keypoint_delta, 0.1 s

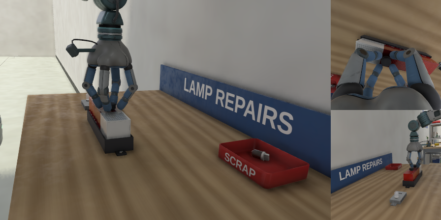R -135 180 702, 0 100 1, 8 -1 100, 34, tips 0 -27 157, 28 0 158, 0 27 157, -27 0 158. Base. Camera 1130, 1 27 96, 100 -5 0

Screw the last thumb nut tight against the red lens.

R499500501530500500470500498t500500500i500500500m500500500r500500500 B500500500
